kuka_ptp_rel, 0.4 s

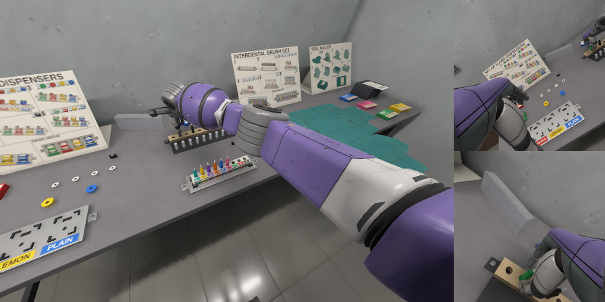R joints 108 8 -71 40 47 -58 36, 754 -73 42, 0 0 -100, 100 0 0, 14, tips 15 27 124, 15 68 125, 6 43 74, -10 40 66. L joints 122 93 -46 125 96 -95 33, 379 358 322, 0 0 -100, -100 0 0, 96, tips 15 12 123, 21 -106 124, 4 -106 125, -13 -107 122. Torso joints 338. Base. Head -25 45. Camera 185 -35 441, 64 -31 -70, -43 -90 0

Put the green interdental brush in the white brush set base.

R: PTP_REL {A1 -0.07, A2 0.28, A3 0.00, A4 0.49, A5 -0.06, A6 -0.15, A7 0.17}
R: GRIP(2.1)
R: SET_thumb({thumb_x 0.1, thumb_y 6.0, thumb_z 0.0})
R: SET_index({index_x 0.2, index_y -5.2, index_z 0.2})
